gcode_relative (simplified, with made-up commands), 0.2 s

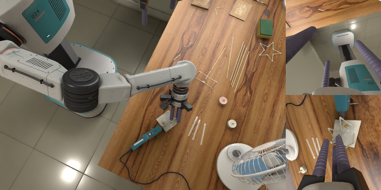R 750 -111 36, 24 -54 -81, -92 -38 -2, 23. L 506 126 381, 0 0 -100, 0 -100 0, 116. Camera 685 -339 977, -12 27 -96, 90 43 1

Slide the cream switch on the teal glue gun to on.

T1 G91 G1 X-2.2 Y2.4 Z6.3 A0.1 B-0.2 C0.3 S23.1
